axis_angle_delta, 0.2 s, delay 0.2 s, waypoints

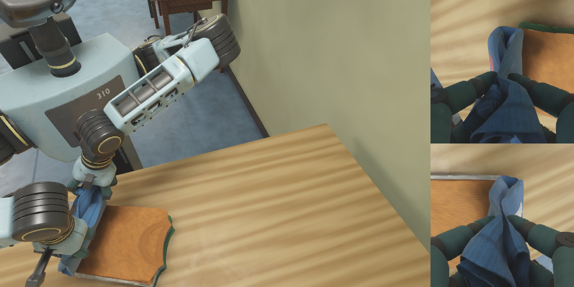R 341 -221 1017, -22 -18 -96, -72 -63 29, 2, tips 18 -9 128, 19 9 129, -19 12 130, -19 -8 128. L 255 -125 1011, -19 -37 -91, 70 60 -39, 2, tips 18 9 127, 19 -9 129, -19 -10 129, -19 8 128. Base. Camera 655 -97 1567, -42 43 -80, 71 71 1

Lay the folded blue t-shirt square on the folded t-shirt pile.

right position: 2.5 1.8 -1.5; rotation: -0.93 0.21 0.31 0.6; gripper: 0.0; thumb: 0.0 1.9 -1.1; index: 0.0 -3.2 -2.2; middle: 0.0 -3.5 -2.5; ring: 0.0 3.0 -2.1
left position: 2.1 2.1 -1.5; rotation: -0.55 0.83 0.12 5.3; gripper: 0.0; thumb: 0.0 -1.8 -1.0; index: 0.0 3.1 -2.2; middle: 0.0 3.3 -2.3; ring: 0.0 -3.1 -2.2
base: 0.0 -0.1 0.0
